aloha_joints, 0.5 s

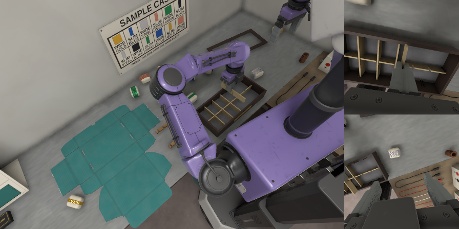R joints 170 -19 -31 111 47 -84 -13, 410 -356 269, 0 0 -100, 0 -100 0, 94. L joints 115 2 72 95 -37 -87 -60, 385 -89 110, -5 0 -100, 19 -98 -1, 3. Torso joints 655. Base. Camera -12 357 846, 48 -17 -86, -48 -87 -10
[2.004, 0.043, 1.262, 1.651, -0.643, -1.526, -1.046, 0.03, 2.962, -0.333, -0.545, 1.940, 0.823, -1.472, -0.227, 1.00, 0.655, 0.000, 0.000, 0.000]

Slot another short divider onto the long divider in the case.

[1.952, -0.091, 1.264, 1.523, -0.663, -1.504, -1.039, 0.00, 2.961, -0.331, -0.546, 1.940, 0.823, -1.471, -0.229, 1.00, 0.655, 0.000, 0.000, 0.000]
